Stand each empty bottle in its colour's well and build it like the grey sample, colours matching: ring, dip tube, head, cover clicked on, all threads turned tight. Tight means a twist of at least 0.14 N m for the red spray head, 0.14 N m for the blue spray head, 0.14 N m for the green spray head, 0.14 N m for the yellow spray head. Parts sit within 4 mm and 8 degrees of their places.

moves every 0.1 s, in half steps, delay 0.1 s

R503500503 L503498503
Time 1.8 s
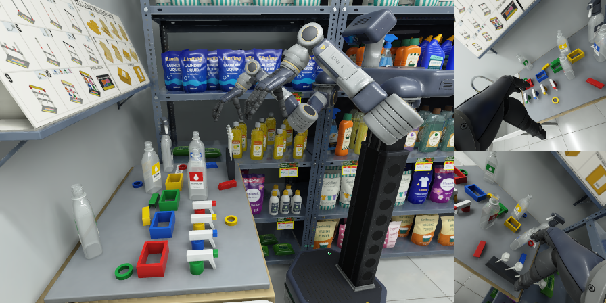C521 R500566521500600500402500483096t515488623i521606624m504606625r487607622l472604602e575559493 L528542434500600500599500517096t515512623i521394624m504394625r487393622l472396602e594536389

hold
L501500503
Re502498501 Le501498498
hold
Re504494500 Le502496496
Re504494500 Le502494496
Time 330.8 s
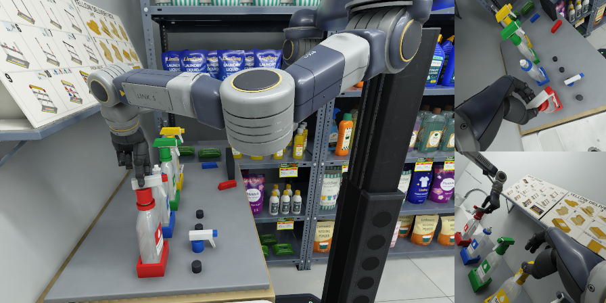C521 R468553496454577455445436447027t515526625i524567626m507568625r490540566l479539559e557567496 L446570382503596472510472404014t516468625i524438625m506440625r490460559l479460553e508517329

L506500496499602502500r500499499l500499498
L506500496499586502500
L505500498498550499500
L503498497498518499500r499499499
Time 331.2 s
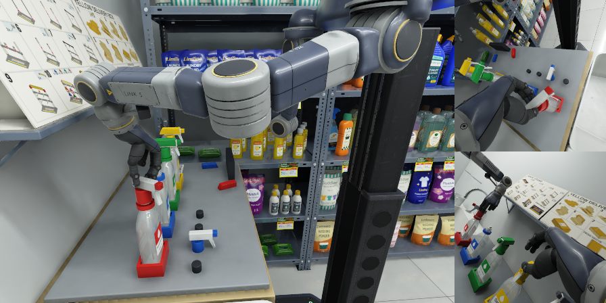C521 R467553496454577455445436447027t515526625i524567626m507568625r490540566l479539559e557567496 L446570382483596479441473424014t516468625i524438625m506440625r490459557l478459551e502514338

L502498496
hold
hold
L503498499t500485495i499507498m500507497
L503496499t500499500i500501500m500501500
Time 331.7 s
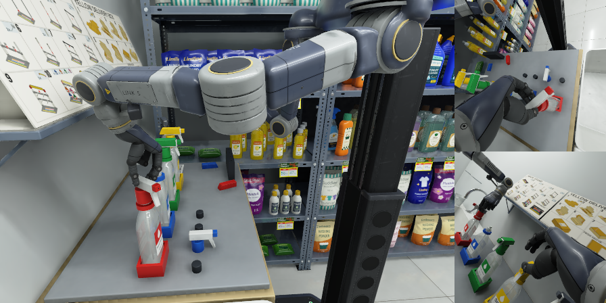C521 R468553496454577455445436447027t515526625i524567626m507568625r490540566l479539559e558567496 L446570382482596480435473429014t516468625i524438625m506440625r490458556l478458551e501514339

L503494499t500501500i500498500m500498500
L503492499t500502500i500497500m500497500
L503480499t500503500i500496500m500496500
L504468500499496502500t500508500i500493500m500492500r500501502l500501501e498480495
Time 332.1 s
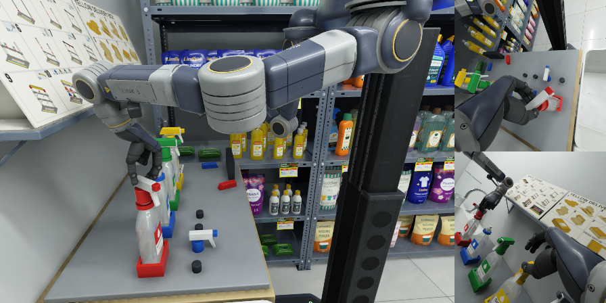C521 R467553496454577455445436447027t515526625i524567626m507568625r490540566l479539559e558567496 L446569381482596479436472429020t516471625i524435625m506438626r490458556l478458551e501513339

L504466500500476500500t500509500i500491500m500490500r501503503l501503503
L500472500500452500500i500495500r500501506l501502505
L500484500500426500500t499502500r500500504
L500494500500406500500r500500503l500500502e525512463
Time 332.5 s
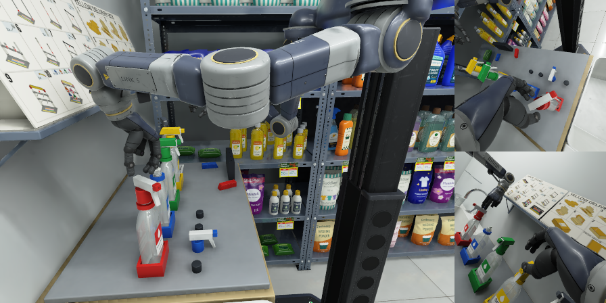C521 R468553496454577455445436447027t515526625i524567626m507568625r490540566l479539559e558567496 L445562382487596475456472415037t516479625i524427625m506428626r490460561l479461555e502511336

L498498499500398500500r500500502l500500502
L498498499502398501500r500500502
L500500500502398501500r500500502e526506465
L499498497500396500500r500500502l501500502
